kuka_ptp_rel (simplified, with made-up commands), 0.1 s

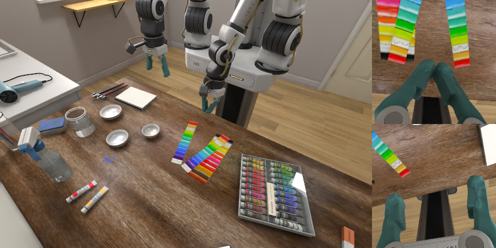R joints -13 4 -4 123 0 53 9, 382 -125 244, 0 0 -100, 0 -100 0, 72. L joints -13 11 9 140 -19 17 33, 352 77 144, 22 -2 -97, -11 -99 0, 0. Torso joints 632. Camera 790 324 552, -56 -44 -70, -62 79 0

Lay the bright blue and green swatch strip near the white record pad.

L: PTP_REL {A1 -12.95, A2 4.21, A3 -9.60, A4 -0.97, A5 -6.02, A6 -3.95, A7 10.48}
